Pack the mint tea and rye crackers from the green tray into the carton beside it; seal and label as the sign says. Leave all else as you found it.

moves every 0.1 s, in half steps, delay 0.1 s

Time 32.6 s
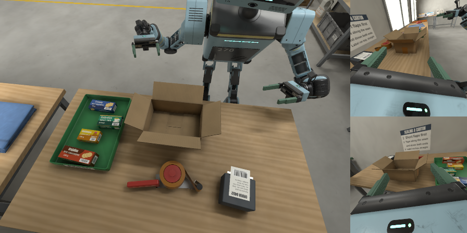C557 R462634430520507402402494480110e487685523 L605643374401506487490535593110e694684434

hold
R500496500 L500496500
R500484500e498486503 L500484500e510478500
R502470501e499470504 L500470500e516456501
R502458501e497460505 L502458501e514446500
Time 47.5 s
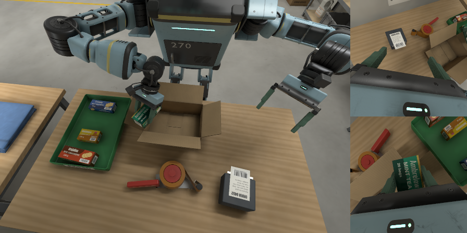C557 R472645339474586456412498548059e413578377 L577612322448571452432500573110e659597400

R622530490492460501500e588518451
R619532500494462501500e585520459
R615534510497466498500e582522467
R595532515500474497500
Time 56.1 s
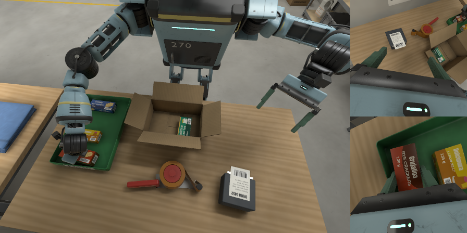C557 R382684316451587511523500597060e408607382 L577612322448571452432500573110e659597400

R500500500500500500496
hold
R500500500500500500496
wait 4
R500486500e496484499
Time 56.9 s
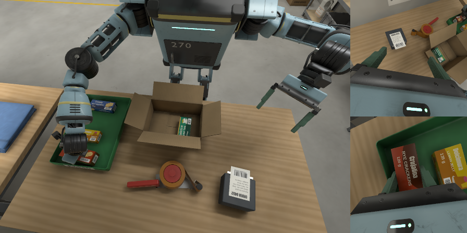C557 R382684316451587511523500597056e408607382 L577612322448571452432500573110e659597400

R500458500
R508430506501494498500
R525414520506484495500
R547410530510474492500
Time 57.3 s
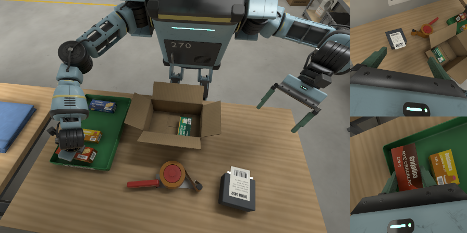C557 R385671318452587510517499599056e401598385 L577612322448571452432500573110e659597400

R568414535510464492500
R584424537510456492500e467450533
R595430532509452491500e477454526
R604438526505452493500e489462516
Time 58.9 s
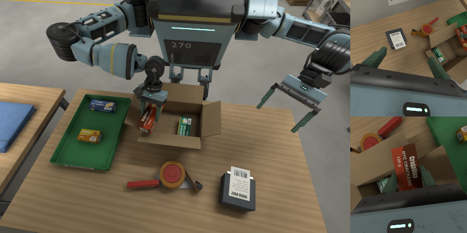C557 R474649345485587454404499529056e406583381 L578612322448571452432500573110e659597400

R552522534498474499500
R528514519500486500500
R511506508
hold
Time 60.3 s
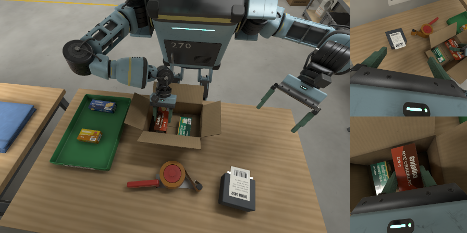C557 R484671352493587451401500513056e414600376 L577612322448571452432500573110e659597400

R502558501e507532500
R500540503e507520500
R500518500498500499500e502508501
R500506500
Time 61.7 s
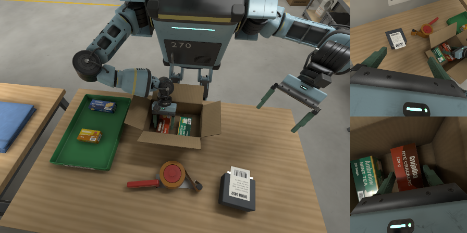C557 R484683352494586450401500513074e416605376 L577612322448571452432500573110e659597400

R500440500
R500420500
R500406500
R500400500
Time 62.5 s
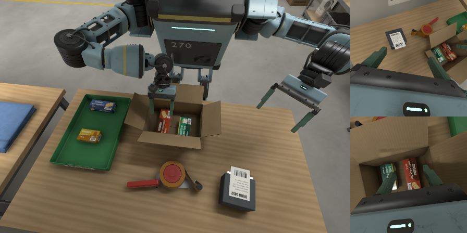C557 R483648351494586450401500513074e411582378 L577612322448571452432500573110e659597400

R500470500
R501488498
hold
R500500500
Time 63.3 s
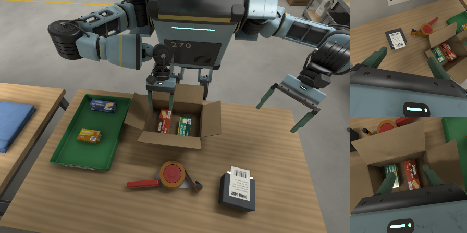C557 R483642353493587450401500514074e411580379 L576612322448571453433500574110e659597400

B460512451
B450515440
B446516435
B446516435
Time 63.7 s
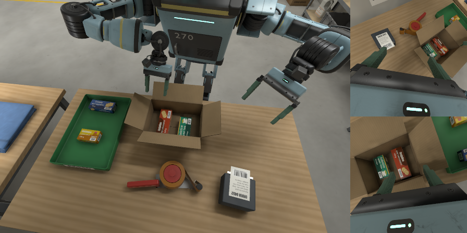C557 R476642377486586452404500529074e409580409 L564612333441571461445500583110e657597396

B451515441
B459512451
B472508465
B485504481
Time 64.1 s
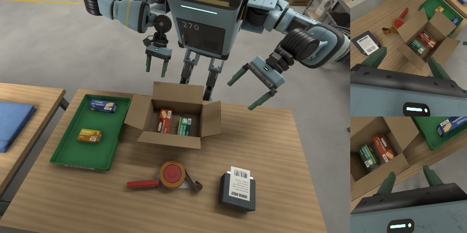C557 R474641408477586455411500545074e414580456 L552612348435571472461500592110e654597393

hold
hold
hold
hold
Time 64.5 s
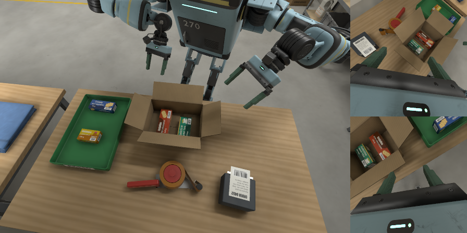C557 R473642408477586455411500546074e414580458 L550612347435571473461500592110e654597393

hold
hold
hold
R490502479500494500536 L501524496501506498460
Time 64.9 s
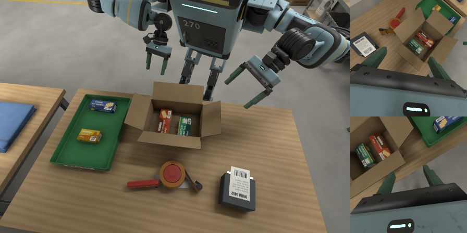C557 R473642408477586455411500546074e414580458 L551612348435571473461500592110e654597393

R479504456500488500500 L502548494501512498460
R467508435500484500500 L502574490503518500460
R461508419500480500500 L504590488503522500460
R455508410500476500500 L508600486500524500460
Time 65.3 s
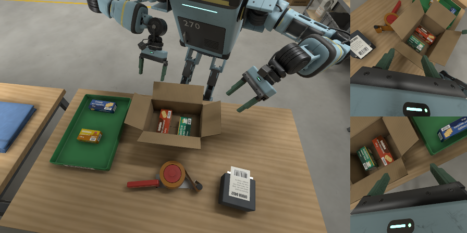C557 R467643395482587453407500536110e412581460 L551627346433572482473499596058e655600394

R455508410500476500500 L510600485499522502460
R459508413500476500500 L509596487499516502460
R463506420500478500500e509500487 L508586489497512500471
R472504439500484500500e508498489 L507564490497508500500
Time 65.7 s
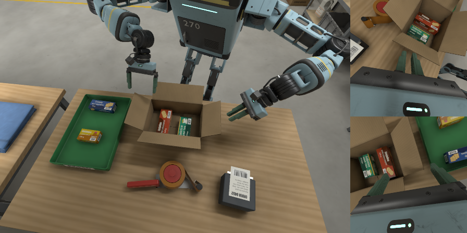C557 R457645376490587451402500519110e412583460 L553648342430571490486500599000e654606394

R481502460498490499500 L505542493500504500500
R491502481498494499500 L501520498
R497500493 L500506500
hold
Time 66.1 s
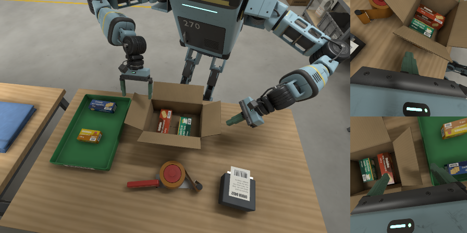C557 R455645370493587451401500514110e413583459 L553653341430571492488500599000e653608394

hold
hold
hold
R509518494500498500500 L490520498
R518538488 L475540494500498500500
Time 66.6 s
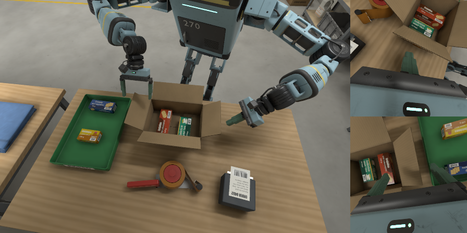C557 R455646370493586450401500514110e414584458 L553654341430571491488500599000e652609393

R519554491 L459552493
R513550495 L453544494
R521524498 L460496499
R534490497 L467446502
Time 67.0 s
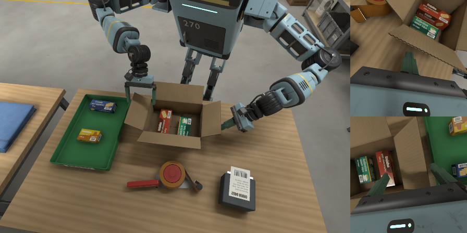C557 R458655369493587451401500513110e415589455 L546663340430571491487499599000e647616391

R551466494 L463430504e483484479
R563460493 L452444506
R578468489e541478458 L437460507
R587484487 L427476507
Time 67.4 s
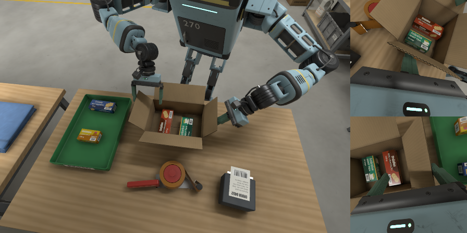C557 R470649367493586450401500513110e422585447 L535650341430571491487500599000e640615384

R581500488 L423500509
R567508491 L429522511
R559516492 L440534509
R553524493 L457542506
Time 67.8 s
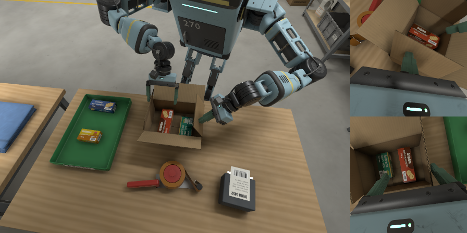C557 R485649365493587451401500513110e430586441 L522650343430571491487499599000e630619380

R548534494 L475546504
R542540493 L490544503
R532546496 L500538500
R522542496 L506530499
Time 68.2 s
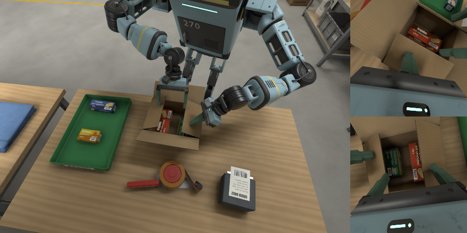C557 R496656364493587451401500513110e439592434 L515658344429570491487499599000e625624380

R514534498 L506518499
R508526499 L504508498500500497500
R504516501 L496486492499500494500
L487460481501498491500
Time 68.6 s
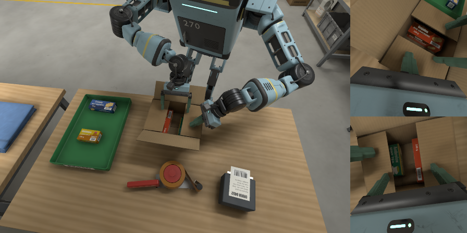C557 R499662364493587450401500513110e441595434 L515661344430571491487500599000e624625380

R500504500 L474436460501498488500
L468432444502500487500
L476452440502500490500
L486478444501500491500
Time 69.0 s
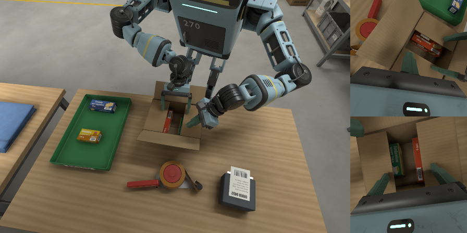C557 R499663364493586450401500513110e441595433 L509647334436577492487500599000e611618372

L492490445500500493500
L492492445499500494500
L493494444499500494500
L493494444502500494500
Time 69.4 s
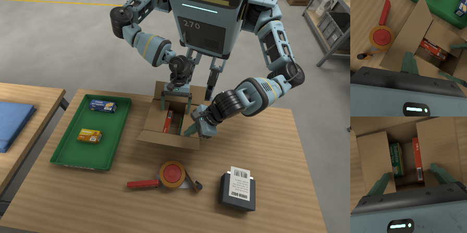C557 R499663364493587450401500513110e441595434 L507645322440580492487500599000e602614370

L493496444502500494500
L491500443499500494500
L492518441499498494500
L493536444499498494500
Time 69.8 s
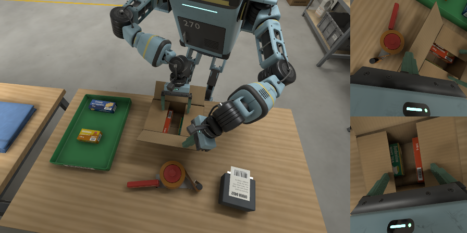C557 R499663364493587450401500513110e441595434 L505645310444583493487500599000e589610368

L497544469
L501540496500500497500
L506512523
L507478549
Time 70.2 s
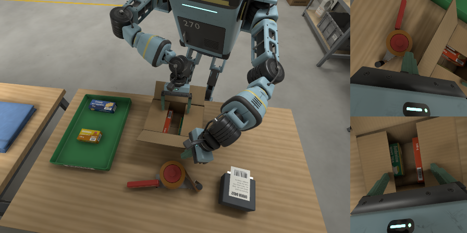C557 R499663364494587450401500513110e441595434 L504653305446584493487500599000e585611368

L510462566
L509466577
L511486588502502501500
L514504595502504504500
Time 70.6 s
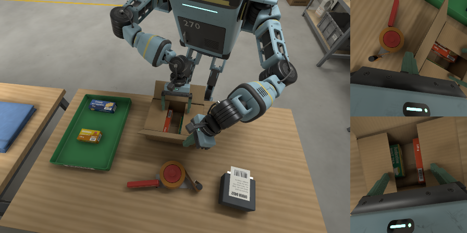C557 R499663364494587451401500513110e441595433 L507644319446583491486501599000e601612369

L514530592503504502500
L511536576502504504500
L508552559503504502500
R497502500 L506566541503504502500
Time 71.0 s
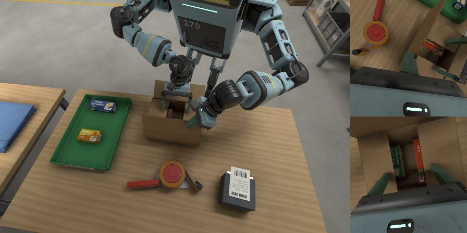C557 R499663364494586450401500513110e441595434 L510646337442581492488501599000e612617372

R494486513499500502500 L501566520502504504500
R489466529496500502500e476470513 L499554509500504503500
R486446551492500501500e462458522 L500550500500504503500
R487434564490500500500 L499546492500502503500
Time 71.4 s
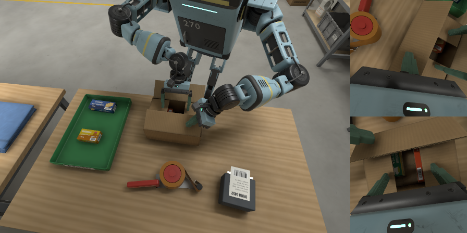C557 R498658368493585448401500513110e436590436 L510657341440580495491500600000e614622375

R491442576493500500500 L500532490499500502500
R497454588494500501500 L500518493
R506470597
R510490597
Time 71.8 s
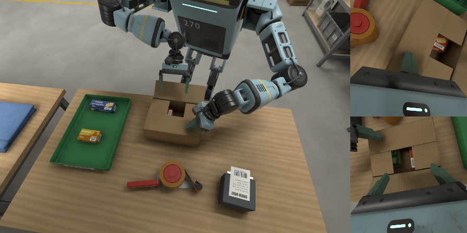C557 R497647384493582443401500512110e430585441 L510660341438578495492500600000e614623375

R508518576
R506542551
R503548524
R500538497
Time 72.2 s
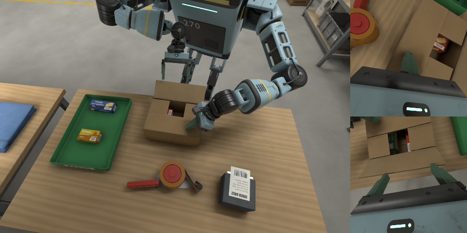C557 R498650401493582443401500512110e428587442 L510660341438578495492500600000e614623375

R493502454497500500500
R489468422494500501500
R489462414492500501500
R490478420490500500500
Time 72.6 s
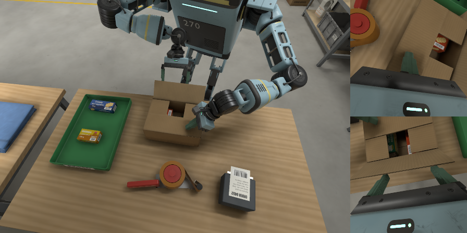C557 R497651393492581441401500513110e428587442 L510660340438578495492500600000e614623375

R491488423489500502500e511492491
R489496424489500502500
R488514426490500500500
R489530432490500500500
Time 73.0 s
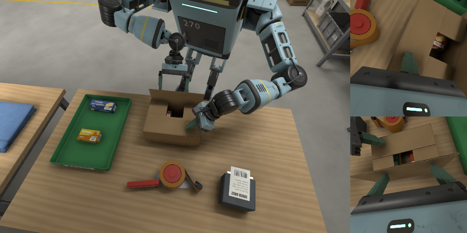C557 R495648375492575435401500512110e431587440 L510660340438578494492500600000e614623375

R493538447
R494538459494500501500
R495536472494502501500
R497534481494502501500
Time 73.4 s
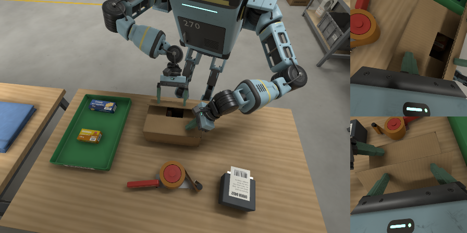C557 R494655365492572431401500512110e434593438 L510660340438578494492501600000e614623375

R498532489
R500530497
R500522500
hold
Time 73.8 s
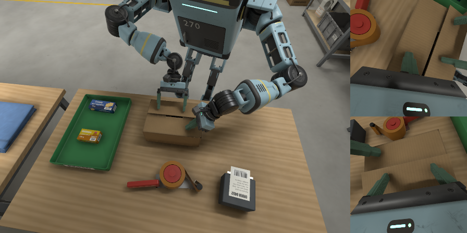C557 R494661363492570430401501512110e435597437 L510660340438578494492500600000e614623375

hold
hold
R500484507 L501492496
R501460513 L501468491
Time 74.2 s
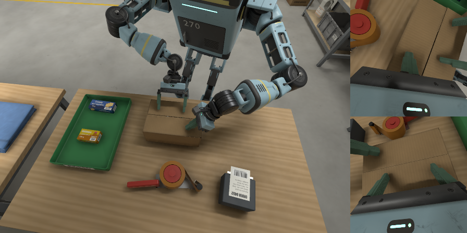C557 R494659363492570430401501512110e434596438 L510660340438579495492500600000e614623375

R503432519 L498442486
R504418522 L498432486e491464484
R503422517 L498440489
R500442510 L500458493
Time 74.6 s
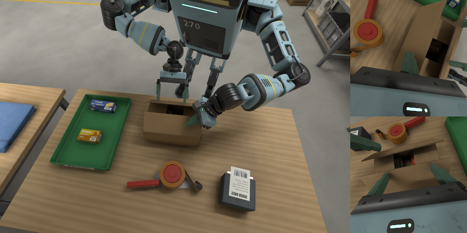C557 R494645367492571430401500512110e432589439 L510647338439579495492500600000e613618373

R499470504 L498480496
hold
hold
hold
B501500501
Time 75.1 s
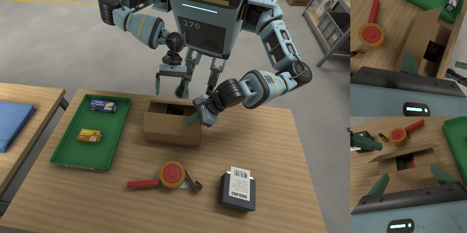C557 R494640367491571430401500512110e431584440 L509644337439579495492500600000e612615372

B505504507
B513510518
B523518531
B531525542
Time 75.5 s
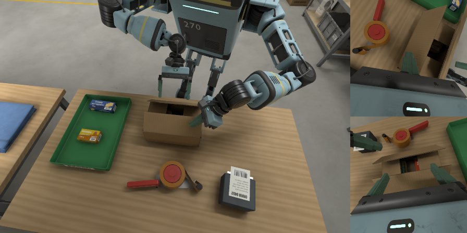C557 R499639362494571429400500509110e433584434 L515643332439579492488501599000e616615371

B537530551
B541534557
B542536560
R503500500 L503502500 B542536560
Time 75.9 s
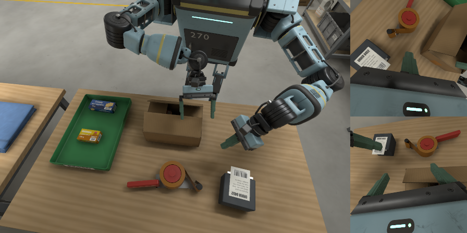C557 R530640332507571430400500491110e453584389 L551644305441579482470500595000e644615362

B540533557
B536530551
B530525543
B522518532
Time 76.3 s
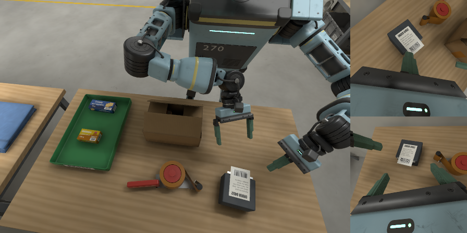C557 R560640311518571432403500475110e475584356 L586644288445579473456500590000e669615359

B514511520
hold
hold
hold
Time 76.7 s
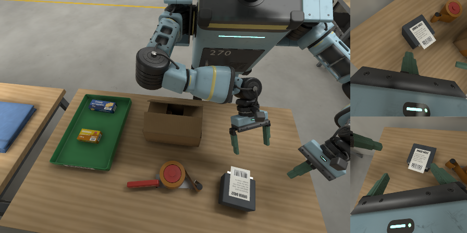C557 R567640308520571432404500472110e481584349 L594644286446579471453500588000e674616359

hold
hold
hold
hold
